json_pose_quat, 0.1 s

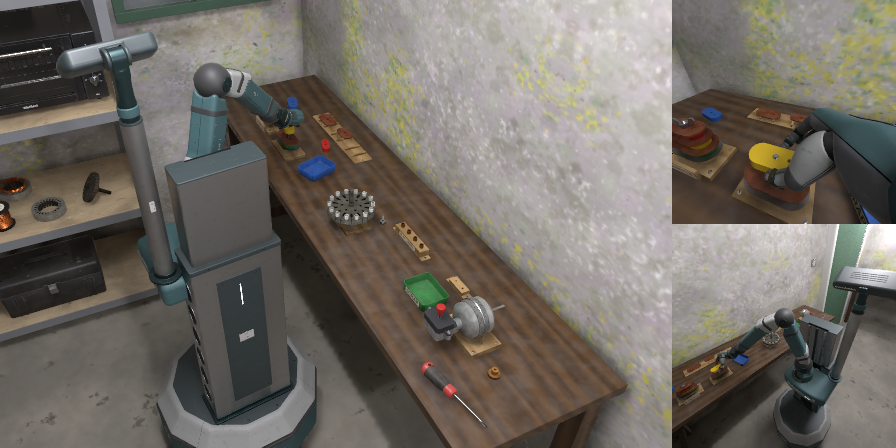R 406 -448 903, 62 -6 -78, -10 -99 0, 19, tips 15 22 125, 15 68 125, 6 44 65. Base. Camera -1374 421 2035, 67 -40 -63, -51 -86 0
{"arm": {"position": [0.406, -0.448, 0.903], "rotation": [0.014, 0.943, -0.048, 0.330], "gripper": 0.019, "thumb": [0.015, 0.022, 0.125], "index": [0.015, 0.068, 0.125], "middle": [0.006, 0.044, 0.065]}, "base": [0.000, 0.000, 0.000]}

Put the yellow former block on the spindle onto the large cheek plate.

{"arm": {"position": [0.406, -0.448, 0.902], "rotation": [0.015, 0.943, -0.049, 0.330], "gripper": 0.005, "thumb": [0.015, 0.030, 0.123], "index": [0.015, 0.061, 0.124]}}
